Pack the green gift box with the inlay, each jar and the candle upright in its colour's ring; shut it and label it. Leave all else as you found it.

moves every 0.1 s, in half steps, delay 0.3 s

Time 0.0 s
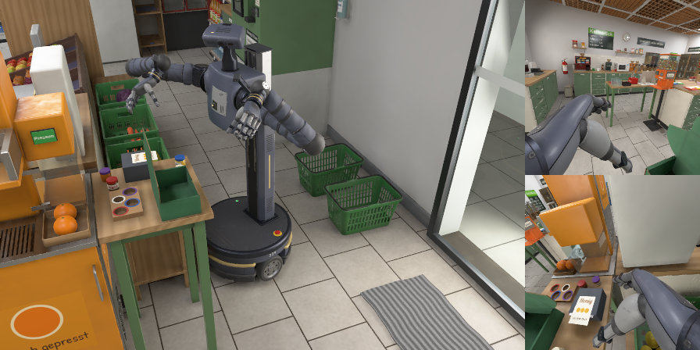C533 R372696696519568429402509483096t515488623i521606624m504606625r487607622l472604602e341688794 L473679601441565452467535588096t515512623i521394624m504394625r487393622l472396602e548716647

hold
R500498500 L500498500
R500492500e500492500 L500492500e500492500
R500482500e500482500 L500482500e500482500
R500474500e500472500 L501474502e500474500
R501466502e500466500 L501466502e500466500
R501458502e500460500 L500458500e499460498
R500452500e499456498 L500452500e497454497
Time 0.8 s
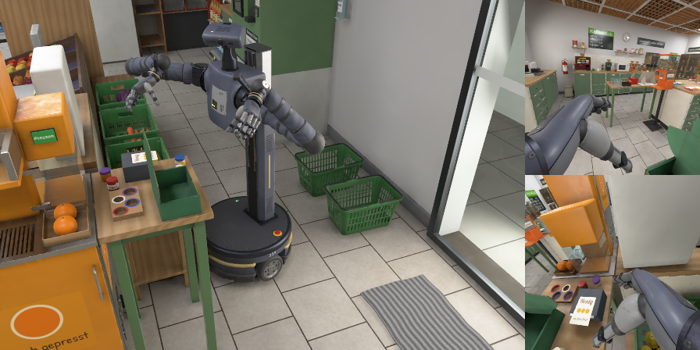C533 R372693696519568429402509483096t515488623i521606624m504606625r487607622l472604602e341684794 L473676601441565452467535588096t515512623i521394624m504394625r487393622l472396602e548713647

R500448500e501454497 L500448500e497450497
R500450500e500454500 L500450500e499450498
R500460500e500458500 L500460500e500458500
R500462500e500460500 L500462500e500462500
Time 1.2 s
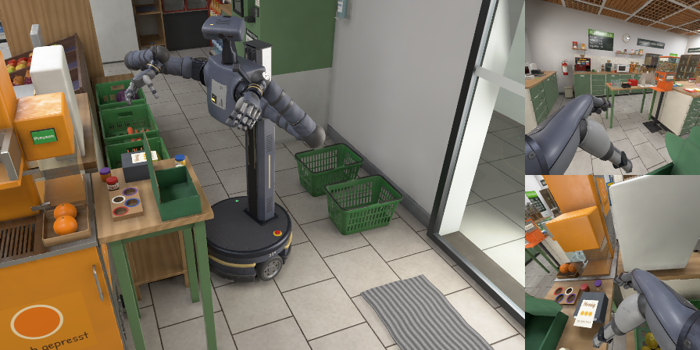C533 R372684696519568429402509483096t515488623i521606624m504606625r487607622l472604602e341675794 L473667601441565452467535588096t515512623i521394624m504394625r487393622l472396602e547703646

R500460500e500460500 L500460500e500460500
R500460500e500460500 L500460500e500460500
R500462500e500462500 L501462502e500462500
R500462500e500464500 L501462502e500464500
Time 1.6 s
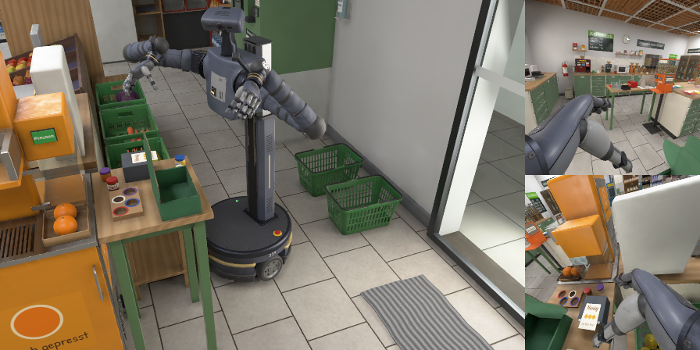C533 R372675696519568429402509483096t515488623i521606624m504606625r487607622l472604602e341666794 L473657601441565452467535588096t515512623i521394624m504394625r487393622l472396602e547694646

R500462500e500464500 L500462500e500462500
R501466502e500464500 L500466500e500464500
R501468502e500466500 L500468500e501468502
R500462500e500462500 L500462500e500462500
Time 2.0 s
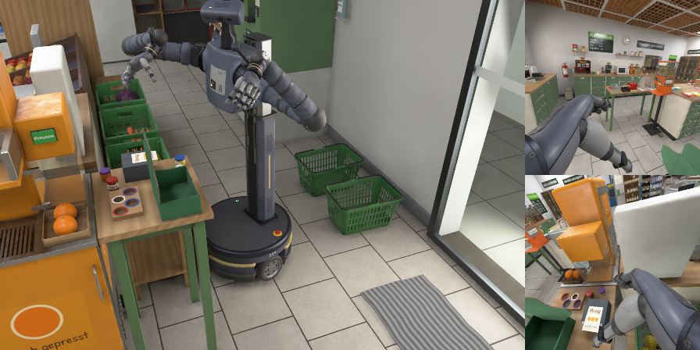C533 R372666696519568429402509483096t515488623i521606624m504606625r487607622l472604602e341658794 L473649601441565452467535588096t515512623i521394624m504394625r487393622l472396602e547686646

R500462500e500462500 L500462500e500462500
R500462500e500464500 L500462500e500464500
R500462500e500464500 L500462500e500464500
R500462500e500462500 L500462500e500462500
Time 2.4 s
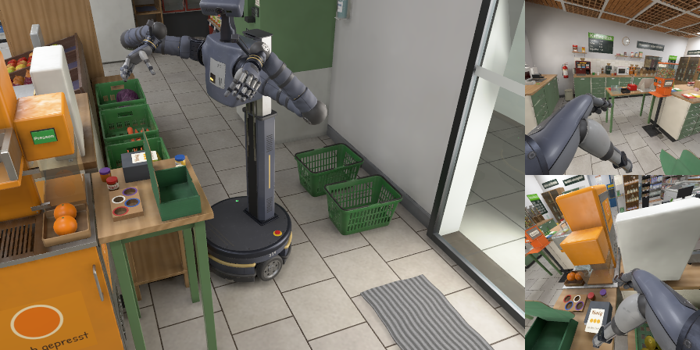C533 R372658696519568429402509483096t515488623i521606624m504606625r487607622l472604602e341650794 L473641601441565452467535588096t515512623i521394624m504394625r487393622l472396602e547678646

R500466500e500464500 L501466502e501464502
R500466500e500464500 L501466502e501464502
R501464502e500464500 L500464500e500464500
R501462502e500464500 L498464501e500464500
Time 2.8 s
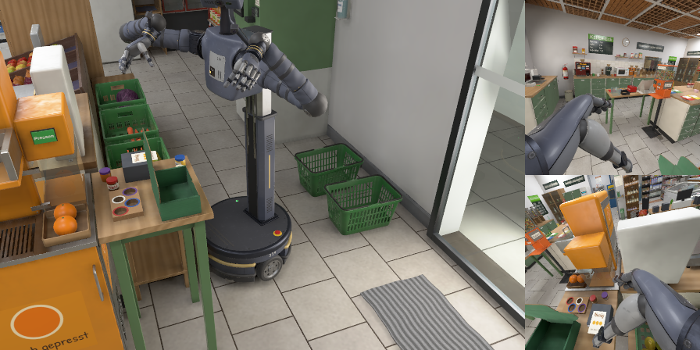C533 R372651696519568429402509483096t515488623i521606624m504606625r487607622l472604602e341642794 L473633601441565452467535588096t515512623i521394624m504394625r487393622l472396602e547671646

R500462500e500462500 L498462501e500462500
R500460500e500460500 L500460500e500460500
R500460500e500460500 L500460500e500462500
R500460500e500460500 L500460500e500460500
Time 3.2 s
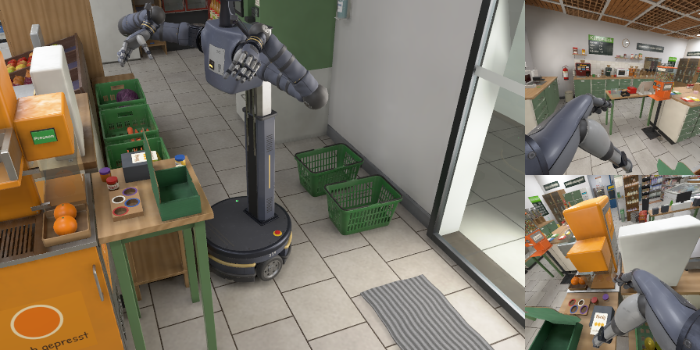C533 R372643696519568429402509483096t515488623i521606624m504606625r487607622l472604602e341634794 L473626601441565452467535588096t515512623i521394624m504394625r487393622l472396602e547663646

R500460500e500460500 L500460500e500460500
R500460500e500460500 L500458500e500460500
R500458500e500458500 L501458502e500458500
R500460500e500460500 L501460502e500460500
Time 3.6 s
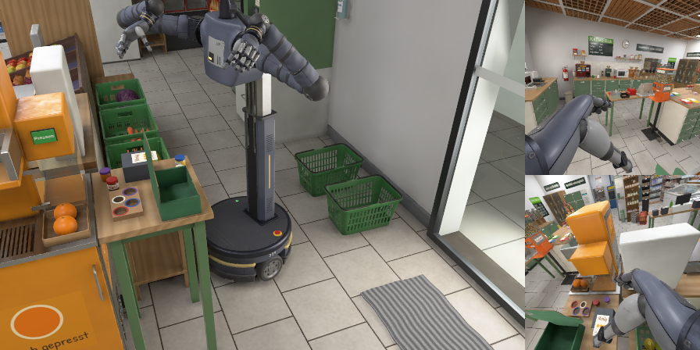C533 R372634696519568429402509483096t515488623i521606624m504606625r487607622l472604602e341626794 L473617601441565452467535588096t515512623i521394624m504394625r487393622l472396602e547654646

R501466502e501466502 L500466500e501466502
R501474502e499470503 L500474500e502472506
R498484501e499478503 L500484500e502482506
R498492501 Le501490504
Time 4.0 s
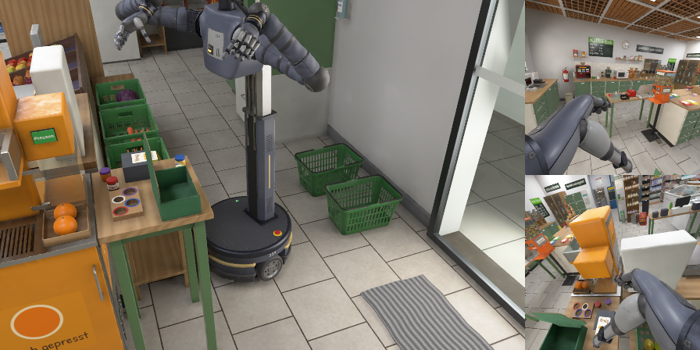C533 R372626696519568429402509483096t515488623i521606624m504606625r487607622l472604602e341618794 L473609601441565452467535588096t515512623i521394624m504394625r487393622l472396602e547646646

L500498500
hold
hold
hold
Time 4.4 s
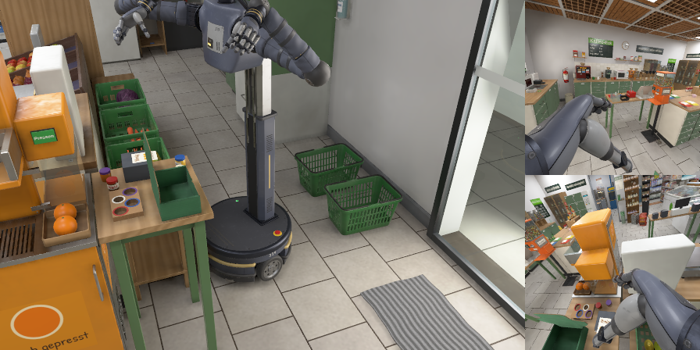C533 R372623696519568429402509483096t515488623i521606624m504606625r487607622l472604602e341615794 L473606601441565452467535588096t515512623i521394624m504394625r487393622l472396602e548644647

B500500501
B500500506
B499500514
B499500523
R503498497 B498500530
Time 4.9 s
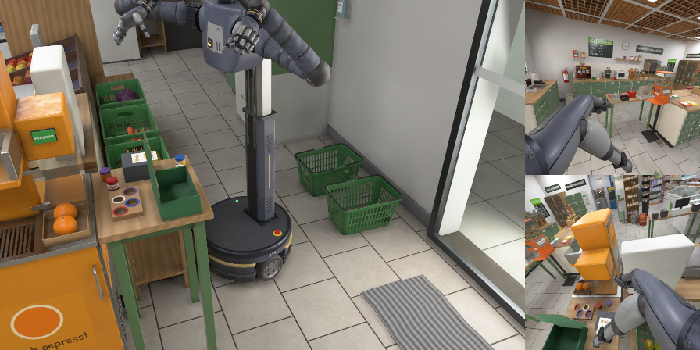C533 R372623696519568429402509483096t515488623i521606624m504606625r487607622l472604602e341615793 L473606601441565452467535588096t515512623i521394624m504394625r487393622l472396602e548643648

L504500501 B498500538
L504498501 B498500545
R503500501 B497500552
B497500558
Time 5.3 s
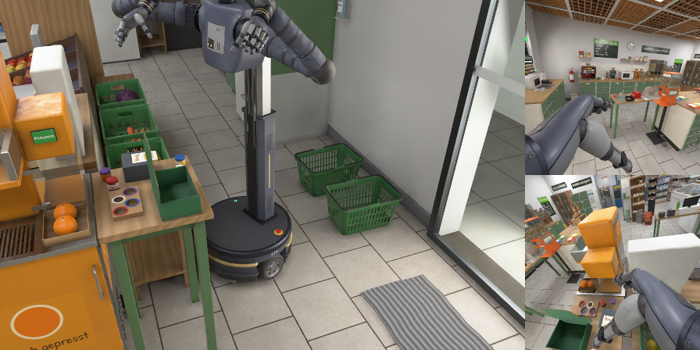C533 R377623689524568431403509476096t515488623i521606624m504606625r487607622l472604602e339615783 L485606602444565448461535585096t515512623i521394624m504394625r487393622l472396602e558643655

L503500501 B497500564
R502498499 B496500569
B496500573
B496500577
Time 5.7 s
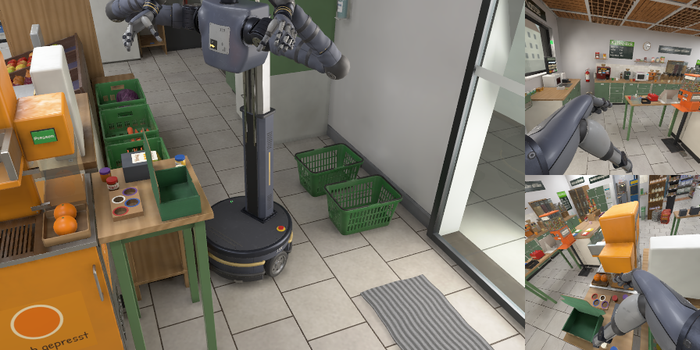C533 R391623676534568435408509461096t515488623i521606624m504606625r487607622l472604602e338615761 L511606607453565440448535578096t515512623i521394624m504394625r487393622l472396602e576644672

B496500581
B495500583
R501500502 B495500585
B495500585
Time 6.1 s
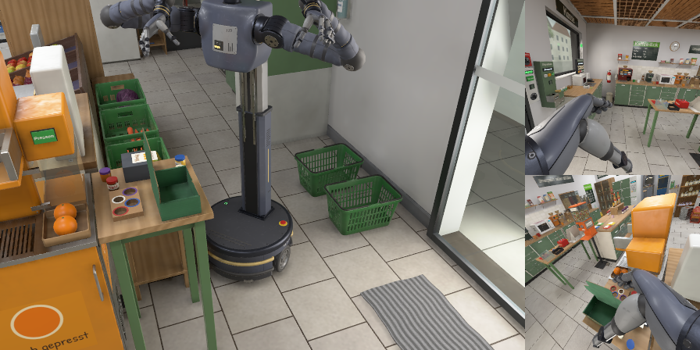C533 R413623661548568444419509442096t515488623i521606624m504606625r487607622l472604602e343615732 L545606621468565431432535565096t515512623i521394624m504394625r487393622l472396602e594644699

B496500586
B496500585
B495500583
B495500580
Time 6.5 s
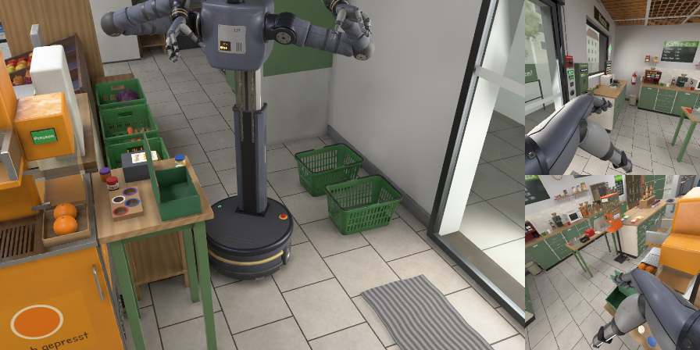C533 R441623651560568458436509423096t515488623i521606624m504606625r487607622l472604602e356615702 L579606645486565425418535546096t515512623i521394624m504394625r487393622l472396602e607644733

B496500577
B496500573
B496500568
B496500563
